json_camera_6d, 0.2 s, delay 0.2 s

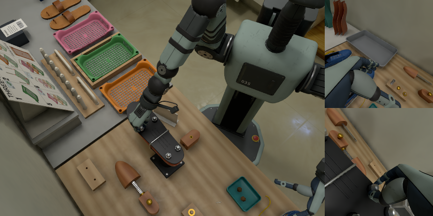R -78 74 992, -1 47 88, -74 58 -33, 6, tips 13 26 104, 13 51 106, 5 38 52, -9 35 47. L 314 245 707, -78 20 59, -13 -98 15, 81, tips 13 10 103, 18 -89 104, 3 -89 105, -11 -90 102. Base. Camera 1093, 0 -48 -88
{"right": {"position": [-0.078, 0.074, 0.992], "rotation": [0.669, 0.659, -0.344, -0.743, 0.584, -0.327], "gripper": 0.006, "thumb": [0.013, 0.026, 0.104], "index": [0.013, 0.051, 0.106], "middle": [0.005, 0.038, 0.052], "ring": [-0.009, 0.035, 0.047]}, "left": {"position": [0.314, 0.245, 0.707], "rotation": [-0.606, -0.039, -0.794, -0.134, -0.979, 0.151], "gripper": 0.081, "thumb": [0.013, 0.010, 0.103], "index": [0.018, -0.089, 0.104], "middle": [0.003, -0.089, 0.105], "ring": [-0.011, -0.090, 0.102]}, "base": [0.000, 0.000, 0.000]}

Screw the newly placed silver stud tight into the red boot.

{"right": {"position": [-0.078, 0.074, 0.992], "rotation": [0.719, 0.618, -0.319, -0.695, 0.628, -0.350], "gripper": 0.009, "thumb": [0.013, 0.024, 0.104], "index": [0.012, 0.054, 0.106], "middle": [0.005, 0.038, 0.052], "ring": [-0.009, 0.036, 0.047]}, "left": {"position": [0.314, 0.244, 0.707], "rotation": [-0.607, -0.040, -0.793, -0.135, -0.979, 0.152], "gripper": 0.081, "thumb": [0.013, 0.010, 0.103], "index": [0.018, -0.089, 0.104], "middle": [0.003, -0.089, 0.105], "ring": [-0.011, -0.090, 0.102]}, "base": [0.000, 0.000, 0.001]}
